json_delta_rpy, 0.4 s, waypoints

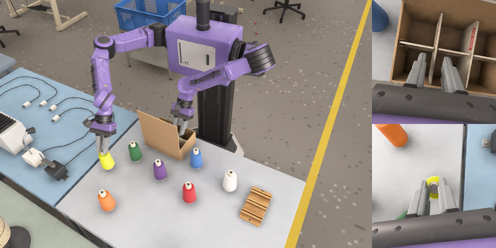R 701 -155 119, 53 9 -84, 18 -98 0, 20. L 439 58 76, 47 -3 -88, -6 -100 1, 30. Base. Camera 1154 535 1007, -59 -36 -72, -47 88 -5

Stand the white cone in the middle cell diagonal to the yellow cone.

{"right": {"position": {"x": -58.5, "y": -2.2, "z": 66.0}, "rotation": {"roll": 0.0, "pitch": -0.1, "yaw": 0.0}, "grip": 0.00}, "left": {"position": {"x": 13.2, "y": 37.0, "z": 63.8}, "rotation": {"roll": 0.0, "pitch": -0.1, "yaw": 0.5}, "grip": 0.55}, "base": {"forward": -0.1, "left": 0.0, "turn_left": 0.0}}
